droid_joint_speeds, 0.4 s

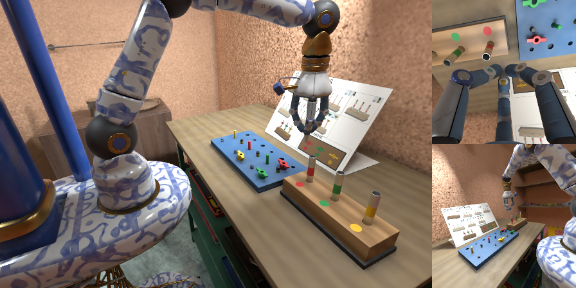R joints -14 29 -41 88 20 71 -81, 528 -125 206, 0 0 -100, 63 77 0, 7, tips 0 -12 146, 9 5 146, -11 6 146. Torso joints 527. Base. Camera 102 -544 456, 33 83 -45, 92 -40 -6

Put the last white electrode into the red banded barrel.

[0.12, 0.09, -0.08, -0.02, 0.10, -0.02, -0.22, 1.00, 0.000, 0.000, 0.000, 0.000, 0.000, 0.000, 0.000, 0.000, 0.000, 0.000, 0.000, 0.000, 0.000]
